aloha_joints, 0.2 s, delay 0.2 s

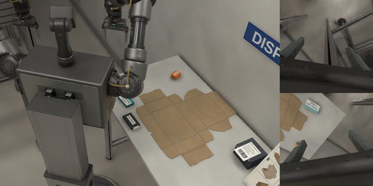R joints 139 0 -135 98 -40 43 -173, 510 -68 1269, 0 0 -100, 0 100 0, 110. L joints -32 138 23 111 -57 30 143, 466 428 1230, 0 0 -100, 0 100 0, 110. Torso joints 885. Base. Camera -831 -472 2260, 69 13 -71, 22 -97 4
[-0.557, 2.405, 0.397, 1.931, -0.998, 0.518, 2.489, 1.00, 2.432, 0.007, -2.357, 1.714, -0.691, 0.756, -3.012, 1.00, 0.885, 0.000, 0.000, 0.000]

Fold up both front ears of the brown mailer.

[-0.555, 2.404, 0.397, 1.933, -0.999, 0.517, 2.490, 1.00, 2.433, 0.007, -2.356, 1.716, -0.691, 0.755, -3.010, 1.00, 0.885, 0.000, 0.000, -0.018]
